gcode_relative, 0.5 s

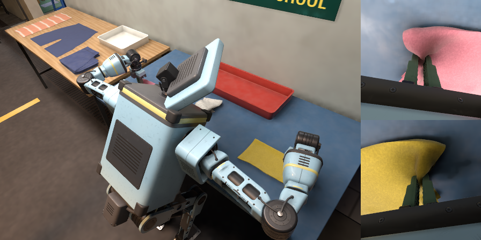R 341 -519 18, 1 -1 -100, 1 -100 1, 8. L 341 530 18, -1 -1 -100, -2 -100 1, 11. Base. Camera -332 -651 945, 45 56 -70, 70 -71 -11

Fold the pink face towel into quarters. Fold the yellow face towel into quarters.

T1 G91 G1 X0.2 Y10.1 Z25.8 A0.0 B0.0 C0.0 S4.2
T2 G91 G1 X-0.7 Y-9.7 Z26.6 A0.0 B-0.2 C-0.1 S4.9
